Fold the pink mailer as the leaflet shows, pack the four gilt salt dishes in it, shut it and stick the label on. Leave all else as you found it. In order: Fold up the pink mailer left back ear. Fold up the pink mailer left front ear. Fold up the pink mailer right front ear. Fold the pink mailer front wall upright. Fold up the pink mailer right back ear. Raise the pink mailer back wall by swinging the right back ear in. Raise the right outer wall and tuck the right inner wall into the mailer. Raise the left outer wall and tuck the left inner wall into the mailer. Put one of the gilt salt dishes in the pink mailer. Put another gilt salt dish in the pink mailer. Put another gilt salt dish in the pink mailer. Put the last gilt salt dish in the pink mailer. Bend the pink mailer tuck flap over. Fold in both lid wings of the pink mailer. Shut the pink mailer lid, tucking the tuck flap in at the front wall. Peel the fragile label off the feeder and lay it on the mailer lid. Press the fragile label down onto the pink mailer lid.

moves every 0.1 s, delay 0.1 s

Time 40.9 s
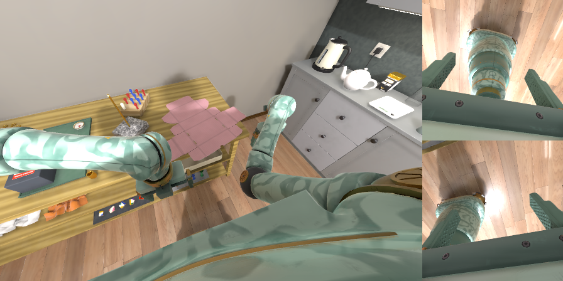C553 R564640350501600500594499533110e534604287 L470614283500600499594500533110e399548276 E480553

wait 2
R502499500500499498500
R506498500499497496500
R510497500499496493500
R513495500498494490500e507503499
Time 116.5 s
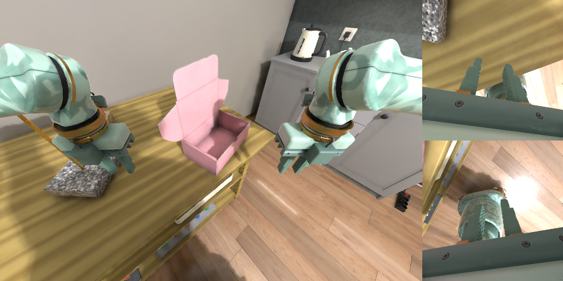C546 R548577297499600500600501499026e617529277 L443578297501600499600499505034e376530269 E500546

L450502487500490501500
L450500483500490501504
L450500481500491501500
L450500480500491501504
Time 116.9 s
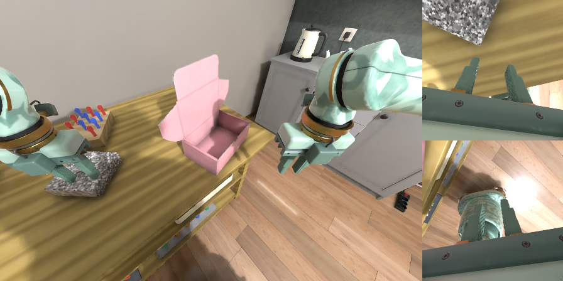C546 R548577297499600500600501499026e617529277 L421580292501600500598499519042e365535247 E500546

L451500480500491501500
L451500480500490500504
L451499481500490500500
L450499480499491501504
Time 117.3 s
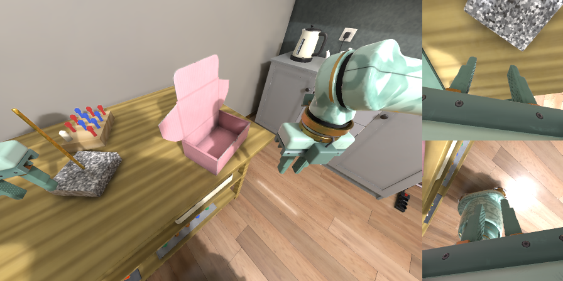C546 R548577297499600500600501499026e617529277 L400580284501600500595499532050e361540223 E500546

L450500480499491501500e505510465
L450500481500490501504e506512468
L451500482500490501500e506509475
L450500483500491501505e506505481
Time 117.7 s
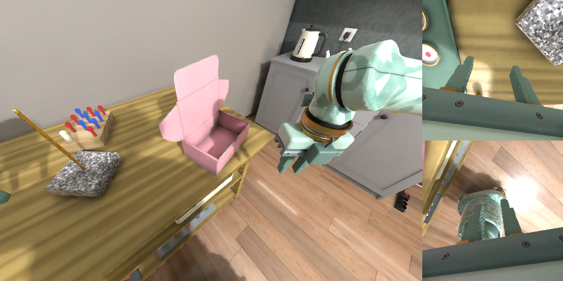C546 R548577297499600500600501499026e617529277 L378580276501600500589499546058e364545207 E500546

L449500484500491501500e505503485
L449499486500491501503e503498491
L448498487500491501500e501498497
L448499487500490501504
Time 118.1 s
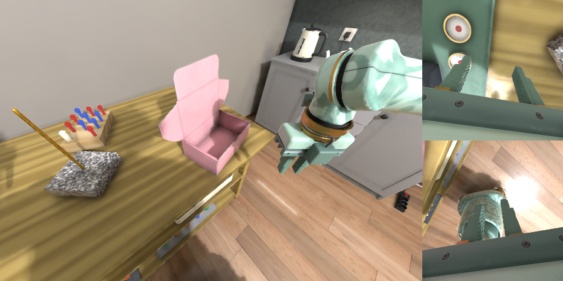C546 R548577297500600500600500499026e617529277 L356580269501600500582499557066e366546200 E500546

L448500490500490501500
L447500491500491501505e496501512
L448499491500491501500e495502517
L448499491500490501505e494499521
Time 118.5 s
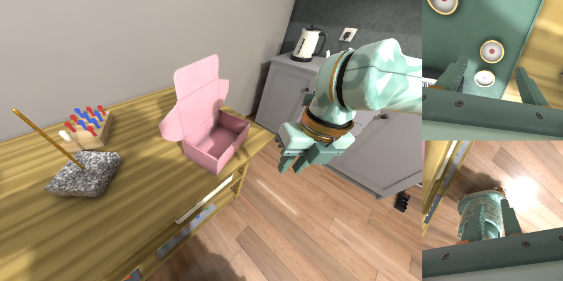C546 R548577297499600500600501499026e617529277 L334580264501600500573499568075e365546202 E500546

L448502492500490501500e494498525
L449506493500491501500
L458517494500494501500
L470529495500496502500
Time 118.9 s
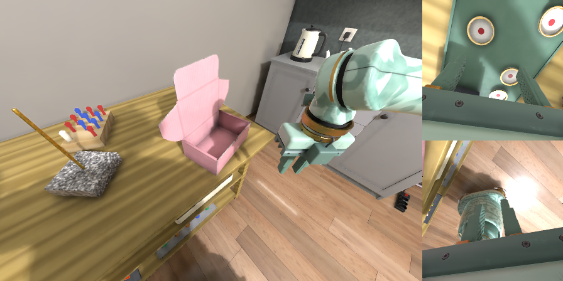C546 R548576297499600500600501499026e617529277 L311581261502600500562499578080e362544213 E500546

L483536497
L492537500
L497524501
hold
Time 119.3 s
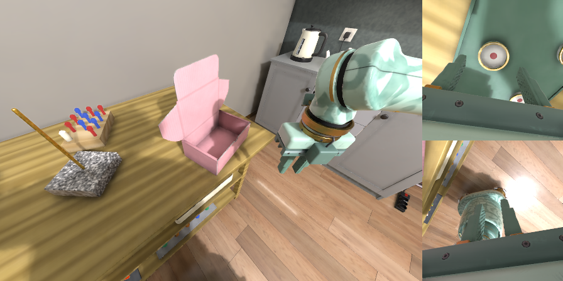C546 R548576297500600500600500499026e617528277 L303596259501600500559500580080e362544218 E500546

hold
hold
L500500500
hold
L501504499
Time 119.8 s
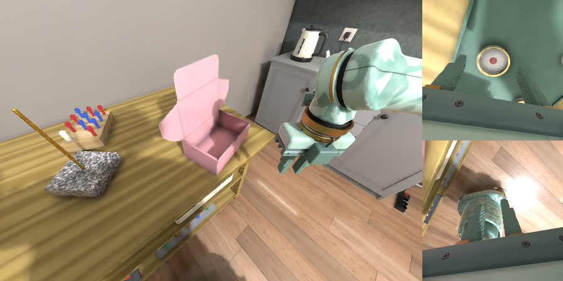C546 R548576297500600500600500499026e617528277 L302598259500600500560500580080e362545218 E500546

L503513499
L503519499
L501518499
L500513499
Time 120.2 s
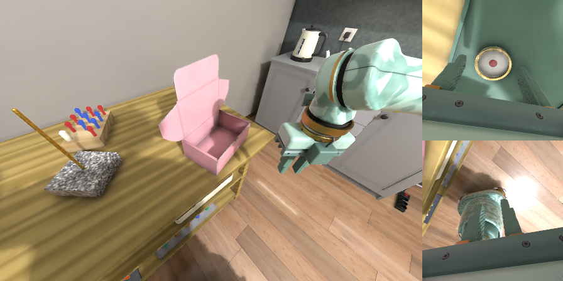C546 R548576297500600500600500499026e617528277 L303603259500600500560500580080e362545217 E500546

hold
hold
hold
L500500500500500500496
hold
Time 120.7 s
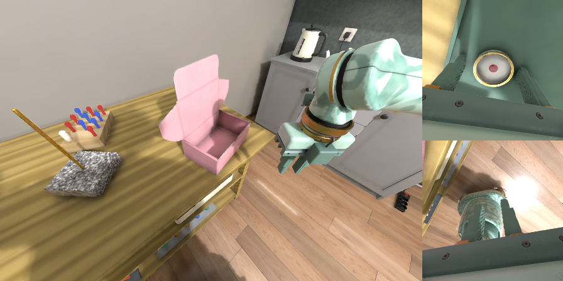C546 R548576297500600500600500499026e617528277 L303606259500600500560500580080e362545217 E500546

hold
L500500500501500500496
hold
L500500500500500500496
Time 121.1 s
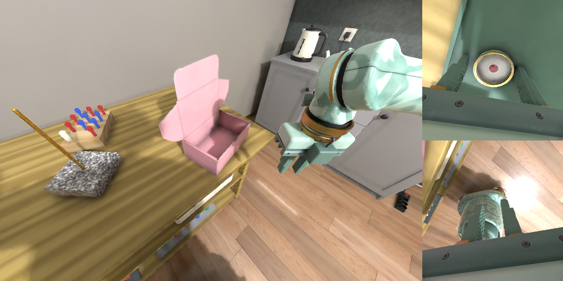C546 R548576297500600500600500499026e617528277 L303606259500600500560500580072e362545217 E500546

hold
L501500500500500500496
hold
L500500499501500500496
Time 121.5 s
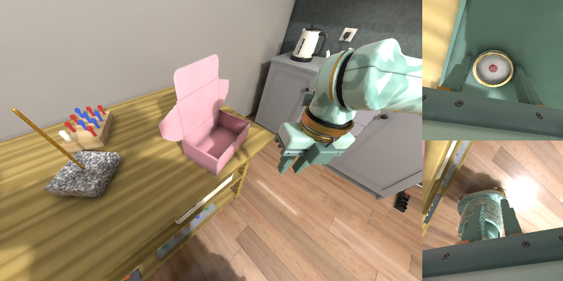C546 R548576297500600500600500499026e617528277 L303606259499600500560501580064e362545217 E500546

hold
L500500500500500499496
hold
L500500500500500500496
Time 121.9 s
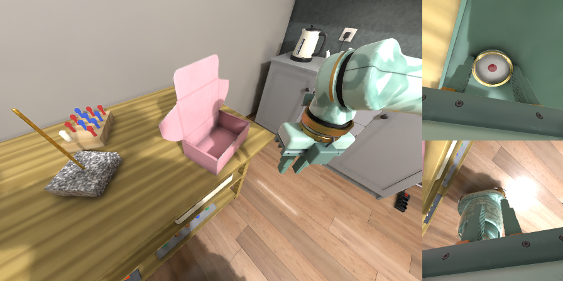C546 R548576297500600500600500499026e617528277 L303606259500600500560500580057e362545217 E500546

hold
L500500499500500500496
L500488499e501503499
L500466500500500500505
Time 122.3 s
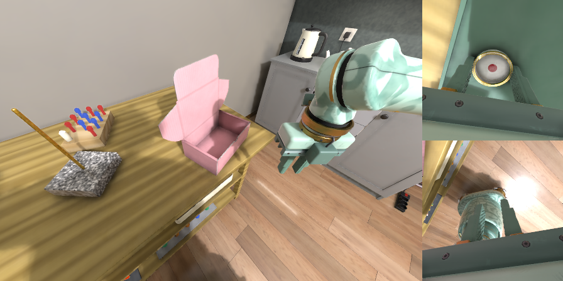C546 R548576297500600500600500499026e617528277 L303606259500600500560500580056e362545217 E500546

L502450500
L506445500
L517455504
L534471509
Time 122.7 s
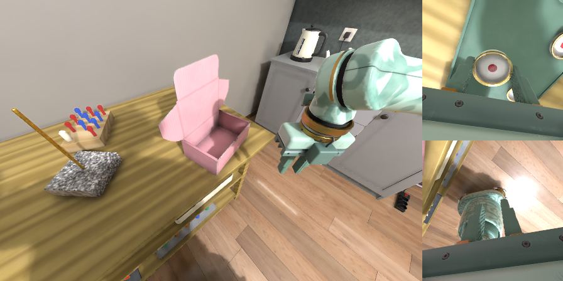C546 R548576297500600500600500499026e617528277 L305585260500600501560500580056e362544217 E500546

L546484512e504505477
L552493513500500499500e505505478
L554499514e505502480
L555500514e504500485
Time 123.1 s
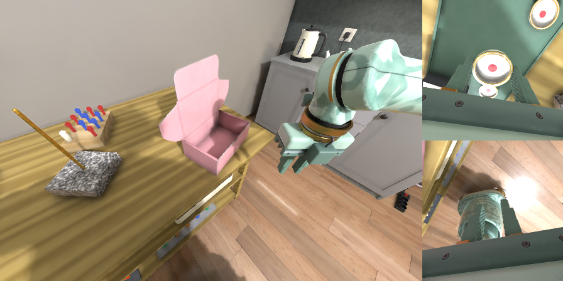C546 R548577297500600500600500499026e617528277 L325579265499600500559501580056e364545208 E500546

L555500514
L554500514500500499505
L554500515e500495499
L555500514e499495503
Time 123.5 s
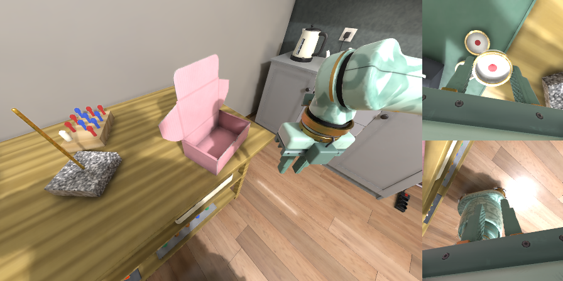C546 R548576297500600500600500499026e617528277 L348580271498600500559501580056e365544202 E500546

L555500514e498494507
L555500514e496496513
L555500514e495496517
L555499514e495493524
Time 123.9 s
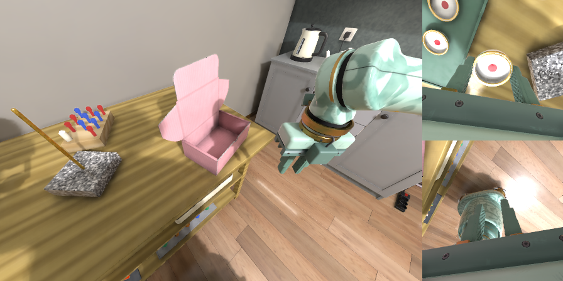C546 R548577297500600500600500499026e617529277 L371580277498600500559501580056e364543206 E500546

L555500514e495494529
L555500515e495496533
L555500514
L555500513
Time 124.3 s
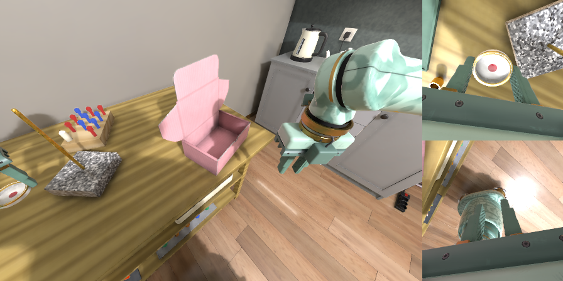C546 R548576297500600500600500499026e617528277 L394580283498600500559501580056e362539218 E500546

L555500513
L555500513500500498500
L555500513
L555500513e518495559
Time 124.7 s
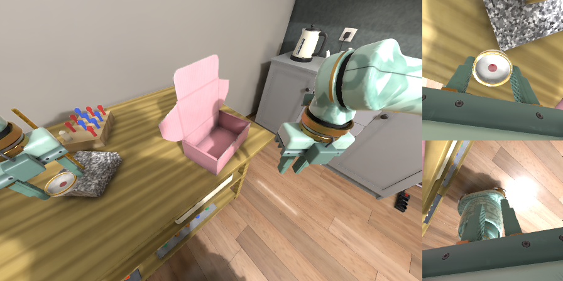C546 R548576297500600500600500499026e617528277 L418580289499600500559500581056e363538240 E500546

L555500512e524491558
L556499510e528487555
L557499506e533480551
L557500501e537475546
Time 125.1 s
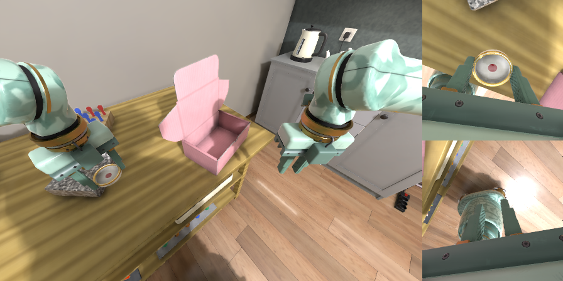C546 R548577297500600500600500499026e617529277 L441580294499600500559500581056e373535265 E500546

L557500498e541467540
L557500496e546457533
L556500498e550458528
L555502503e553464523
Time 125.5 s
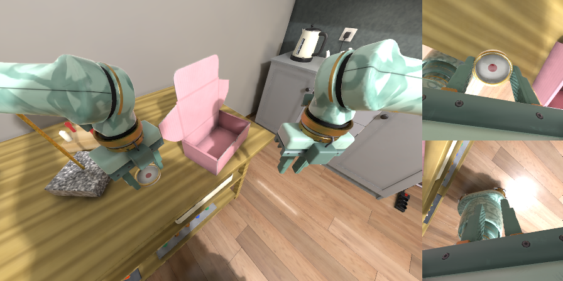C546 R548577297500600500600500499026e617529277 L468580294499600501559500581056e397516286 E500546

L550503515499501498500e553471517
L543500529e546481513
L537498539500500499500e541496514
L534497542e536507515
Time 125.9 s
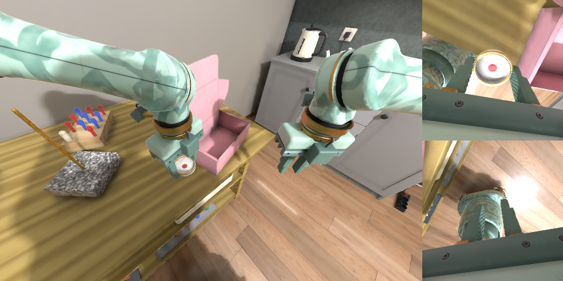C546 R548577297500600500600500499026e617529277 L485580303499600499560501580056e414507291 E500546

L534498543
L534497544
L534497544
L533497543
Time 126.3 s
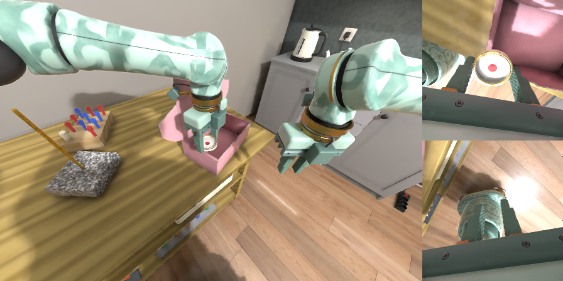C546 R548576297500600500600500499026e617528277 L500579322499600499560501580056e431511297 E500546

L531504540e543524508
L526516534
L518519524
L509511510
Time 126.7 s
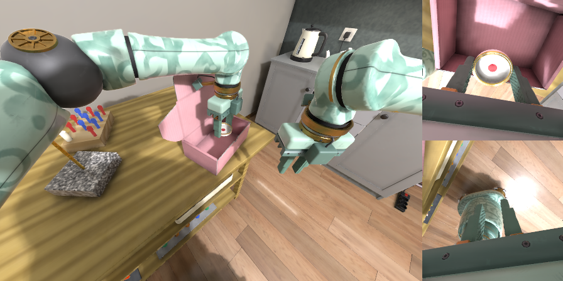C546 R548577297500600500600500499026e617528277 L512583339500600499560501580056e452522300 E500546

hold
L500500499
hold
L500513500
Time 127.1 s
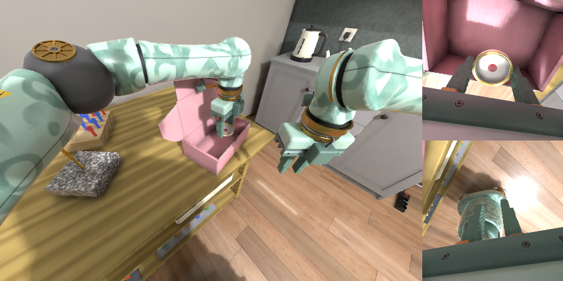C546 R548576297500600500600500499026e617529277 L513584340500600500560500580056e452523300 E500546

L501535499
L501546499
L500542500
L500532500
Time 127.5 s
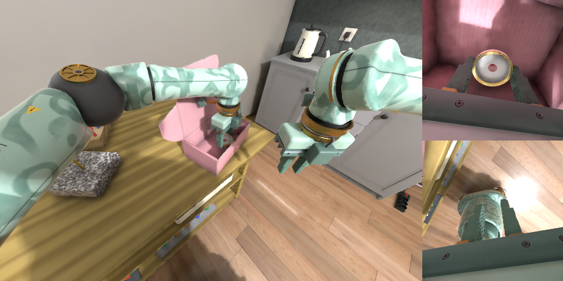C546 R548577297500600500600500499026e617529277 L513599340500600500560500580056e453530301 E500546

L500523499
L500513499
L500505499
hold
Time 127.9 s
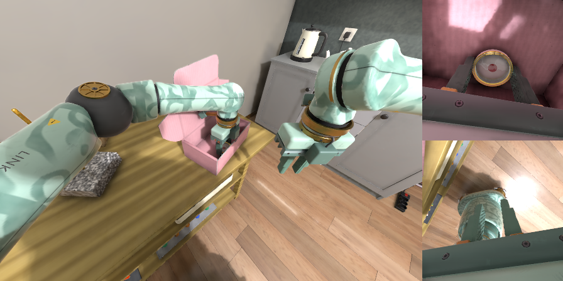C546 R548576297500600500600500499026e617529277 L513608340500600500560500580056e453537302 E500546

hold
hold
hold
L500498500
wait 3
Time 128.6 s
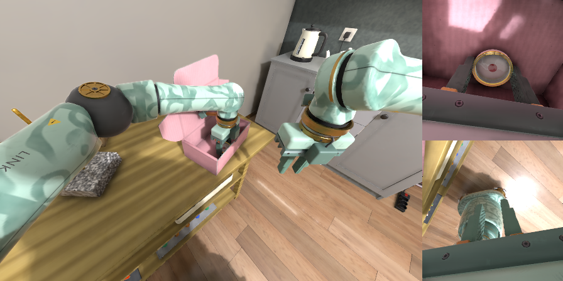C546 R548577297500600500600500499026e617529277 L513608340500600500560500580056e453537302 E500546

L500499499500500500511
hold
hold
hold
L500487500
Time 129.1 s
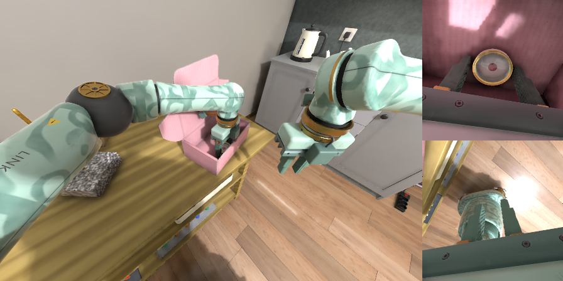C546 R548577297500600500600500499026e617529277 L513608340500600500560500580067e453537302 E500546

L500465500
L499450498
L497446495
L490455486500501500500
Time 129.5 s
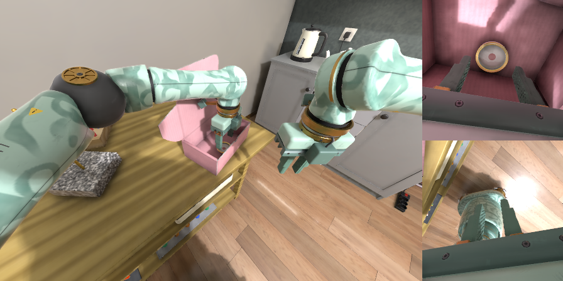C546 R548577297500600500600500499026e617529277 L513595340500600500560500580067e452529301 E500546

L479470473501504501500
L471484463501506501500
L468494458500506501500
L467499456500506502500
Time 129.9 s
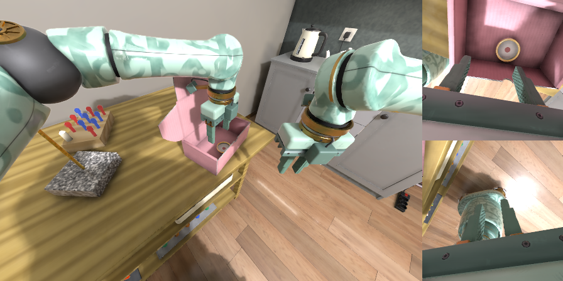C546 R548577297499600500600501499026e617529277 L504581327499600502564499576067e434516299 E500546

L467501456501507502500
L465501457501507502500
L462501460500507502500
L458500466500507502503
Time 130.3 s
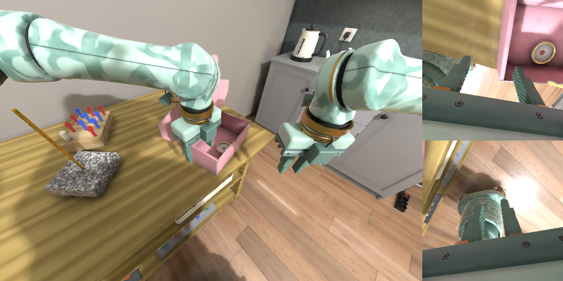C546 R548577297499600500600501499026e617529277 L491580311498600505571498570067e422512295 E500546

L454499474500506502500
L449499483500506502500
L447499492501507502500
L446499498501507502500
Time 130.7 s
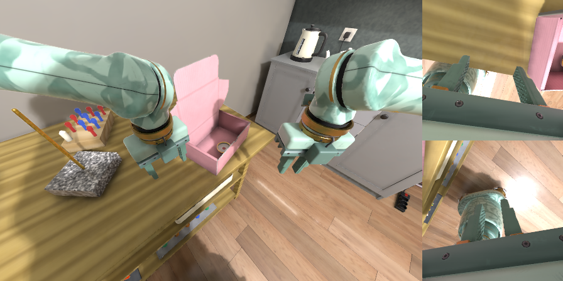C546 R548577297499600500600501499026e617529277 L471580300496600506577499563070e402511287 E500546

L446498501500507502500
L445498500500507502500
L446499496501506502500
L446500491501506502500
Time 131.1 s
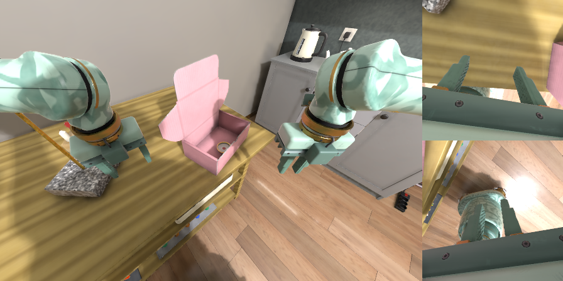C546 R548577297499600500600501499026e617529277 L447579300496600508584499554070e382517271 E500546

L447500487500506501500
L447500484500506501504
L448500481500506501500
L449501479499507501500
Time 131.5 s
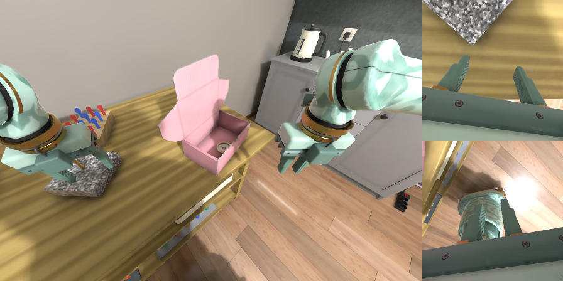C546 R548577297499600500600501499026e617529277 L422578294496599510589499546074e364532243 E500546

L450501478499507501500
L449501480500506501500
L447501484500506502500
L446501488500507502500e504526464
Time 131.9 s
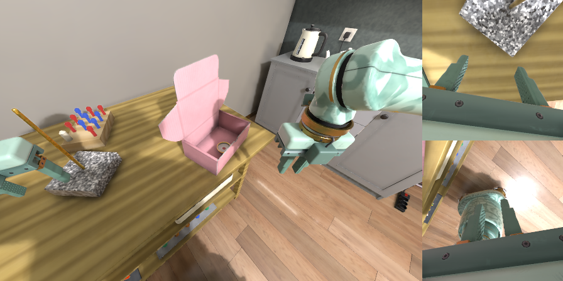C546 R548577297499600500600501499026e617529277 L403578287497599511593498537074e362543225 E500546

L446501492501509501500e506524472
L446501496502511501506e506520478
L446501500504512501500e505512483
L445501504505513501500e504511490
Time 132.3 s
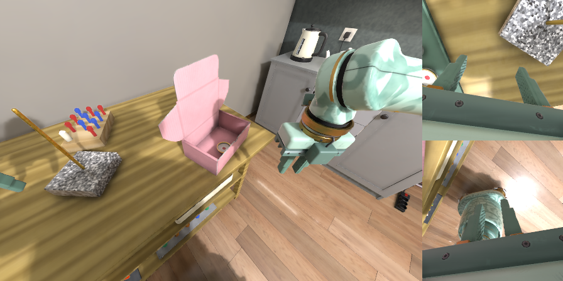C546 R548576297499600500600501499026e617529277 L380579284498599513597498524080e364553212 E500546

L445502508505513502500e502507498
L445501510505513502500e500503503
L446501510505513502500e498498508
L446501510505513501500e497493509
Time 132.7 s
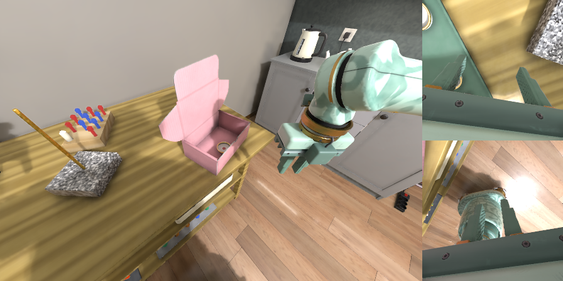C546 R548577297499600500600501499026e617529277 L353579288502598522600497502080e364556211 E500546

L446501510505513501500e495485514
L446502510505513502500e495485519
L446503510505513502500e495480524
L452511509505511502500
